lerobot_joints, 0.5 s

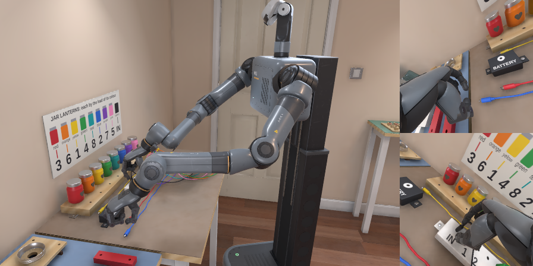R joints 51 13 -65 62 14 -62 82, 683 21 64, 5 7 -100, 98 -19 3, 12, tips 25 26 124, 25 65 123, 6 44 75, -13 40 66. L joints 30 30 -16 65 29 -53 13, 702 352 60, 0 0 -100, -100 -2 0, 8, tips 17 -29 108, 25 -63 109, 6 -44 75, -13 -40 67. Torso joints 732. Base. Camera 597 1140 617, -17 -93 -31, -98 17 1
{"right_j1.pos": 51.2, "right_j2.pos": 12.9, "right_j3.pos": -65.0, "right_j4.pos": 61.7, "right_j5.pos": 14.4, "right_j6.pos": -62.1, "right_j7.pos": 81.8, "right_grip.pos": 13, "right_thumb_x.pos": 24.6, "right_thumb_y.pos": 25.7, "right_thumb_z.pos": 123.5, "right_index_x.pos": 25.2, "right_index_y.pos": 65.3, "right_index_z.pos": 123.0, "right_middle_x.pos": 5.6, "right_middle_y.pos": 44.0, "right_middle_z.pos": 74.6, "right_ring_x.pos": -13.1, "right_ring_y.pos": 40.3, "right_ring_z.pos": 66.3, "left_j1.pos": 30.1, "left_j2.pos": 30.0, "left_j3.pos": -16.2, "left_j4.pos": 65.3, "left_j5.pos": 28.5, "left_j6.pos": -52.8, "left_j7.pos": 12.6, "left_grip.pos": 8, "left_thumb_x.pos": 17.4, "left_thumb_y.pos": -29.4, "left_thumb_z.pos": 107.6, "left_index_x.pos": 25.5, "left_index_y.pos": -63.5, "left_index_z.pos": 109.0, "left_middle_x.pos": 5.6, "left_middle_y.pos": -44.1, "left_middle_z.pos": 74.8, "left_ring_x.pos": -13.1, "left_ring_y.pos": -40.4, "left_ring_z.pos": 66.5, "t1.pos": 732.3, "forward.pos": 0.0, "left.pos": 0.0, "turn_left.pos": 0.0}

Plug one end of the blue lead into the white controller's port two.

{"right_j1.pos": 52.1, "right_j2.pos": 14.6, "right_j3.pos": -63.7, "right_j4.pos": 65.6, "right_j5.pos": 15.7, "right_j6.pos": -65.3, "right_j7.pos": 80.7, "right_grip.pos": 14, "right_thumb_x.pos": 24.5, "right_thumb_y.pos": 25.4, "right_thumb_z.pos": 123.6, "right_index_x.pos": 25.2, "right_index_y.pos": 66.0, "right_index_z.pos": 124.4, "right_middle_x.pos": 5.6, "right_middle_y.pos": 43.9, "right_middle_z.pos": 74.6, "right_ring_x.pos": -13.1, "right_ring_y.pos": 40.3, "right_ring_z.pos": 66.4, "left_j1.pos": 29.4, "left_j2.pos": 28.2, "left_j3.pos": -17.2, "left_j4.pos": 63.2, "left_j5.pos": 26.8, "left_j6.pos": -49.9, "left_j7.pos": 13.3, "left_grip.pos": 8, "left_thumb_x.pos": 17.4, "left_thumb_y.pos": -29.5, "left_thumb_z.pos": 107.6, "left_index_x.pos": 25.4, "left_index_y.pos": -63.4, "left_index_z.pos": 109.1, "left_middle_x.pos": 5.6, "left_middle_y.pos": -44.1, "left_middle_z.pos": 74.9, "left_ring_x.pos": -13.3, "left_ring_y.pos": -40.4, "left_ring_z.pos": 66.6, "t1.pos": 732.3, "forward.pos": 0.1, "left.pos": 0.0, "turn_left.pos": 0.0}
